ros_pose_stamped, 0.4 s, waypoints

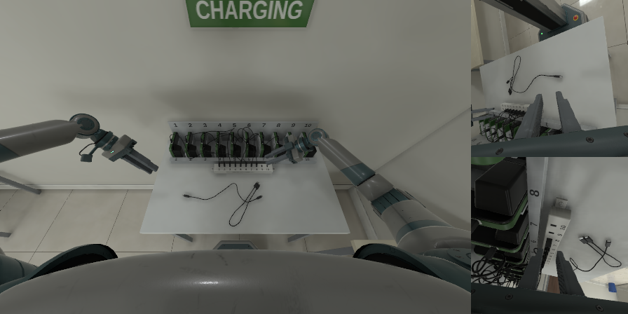R 578 -172 107, 2 72 -70, -100 -4 -8, 28. L 457 353 219, -15 -55 -82, 0 83 -55, 28. Base. Head 0 56. Camera 126 1 805, 56 0 -83, 0 -100 0
right_pose: {position: {x: 0.5776, y: -0.1715, z: 0.1070}, orientation: {x: -0.675, y: 0.627, z: 0.254, w: 0.293}}
right_gripper: {position: 0.0278}
left_pose: {position: {x: 0.4571, y: 0.3527, z: 0.2195}, orientation: {x: -0.021, y: -0.954, z: 0.288, w: 0.073}}
left_gripper: {position: 0.0279}
base: {forward: 0.0000, left: 0.0000, turn_left: 0.000}
head: {pan: -0.002, tilt: 0.977}

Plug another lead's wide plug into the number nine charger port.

right_pose: {position: {x: 0.5466, y: -0.1167, z: 0.1385}, orientation: {x: -0.809, y: 0.442, z: 0.166, w: 0.350}}
left_pose: {position: {x: 0.4568, y: 0.3532, z: 0.2194}, orientation: {x: -0.021, y: -0.955, z: 0.288, w: 0.073}}
base: {forward: 0.0006, left: 0.0003, turn_left: 0.000}
head: {pan: 0.004, tilt: 0.967}
